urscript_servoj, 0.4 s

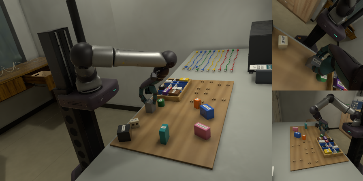R joints 43 64 74 92 -39 102 -138, 429 -2 845, 0 0 -100, -100 2 0, 33, tips 15 23 125, 21 71 126, 4 71 126, -10 40 66, -21 39 60. Torso joints 577. Base. Camera 861 -785 1300, -49 77 -40, 87 47 -17
servoj([0.7547, 1.1224, 1.2960, 1.6116, -0.6816, 1.7847, -2.4054])
rq_move(168)
set_thumb([0.015, 0.023, 0.125])
set_index([0.021, 0.071, 0.126])
set_middle([0.004, 0.071, 0.126])
set_ring([-0.010, 0.040, 0.066])
set_little([-0.021, 0.039, 0.060])
set_torso([0.577])
set_base([0.000, 0.000, 0.0000])

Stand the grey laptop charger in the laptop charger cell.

servoj([0.7456, 1.0687, 1.3358, 1.5895, -0.6220, 1.8325, -2.3882])
rq_move(207)
set_thumb([0.015, 0.033, 0.123])
set_index([0.020, 0.065, 0.125])
set_middle([0.004, 0.066, 0.124])
